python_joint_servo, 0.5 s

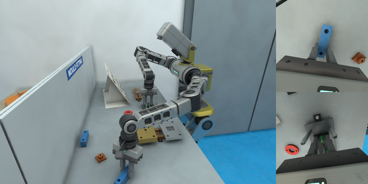R joints 113 6 -111 112 -74 66 8, 313 27 47, 0 0 -100, -100 1 0, 26. L joints 92 59 -101 46 -88 77 -141, 517 577 30, 10 12 -99, 78 -62 0, 26. Torso joints 357. Base. Camera 524 1054 568, -12 -92 -38, -99 14 -3
right.servo_j([1.974, 0.110, -1.943, 1.947, -1.291, 1.146, 0.142])
right.gripper.move(0.026)
left.servo_j([1.610, 1.023, -1.771, 0.798, -1.535, 1.340, -2.460])
left.gripper.move(0.026)
torso.move(0.357)
base.move(0.000, 0.000, 0.000)

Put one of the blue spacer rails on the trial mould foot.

right.servo_j([2.003, 0.126, -1.906, 1.950, -1.251, 1.181, 0.128])
right.gripper.move(0.024)
left.servo_j([1.653, 1.054, -1.768, 0.866, -1.554, 1.377, -2.457])
left.gripper.move(0.000)
